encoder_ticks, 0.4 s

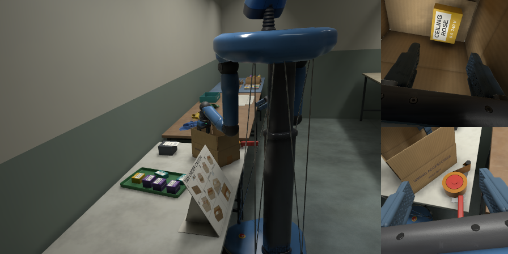R joints 22 -3 122 70 -111 111, 411 -138 325, 18 88 -45, 98 -19 2, 94. L joints 12 -7 117 -2 -100 11, 412 293 159, 16 7 -98, -39 92 0, 68. Torso joints 767. Base. Camera -1455 800 850, 93 -21 -30, -24 -97 -7
2298,2012,3432,2845,786,3309,94,2183,1966,3379,2025,913,2171,68,767,0,0,2048

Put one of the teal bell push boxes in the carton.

2297,2011,3434,2845,786,3309,94,2239,1962,3585,2029,788,2126,68,767,0,0,2048
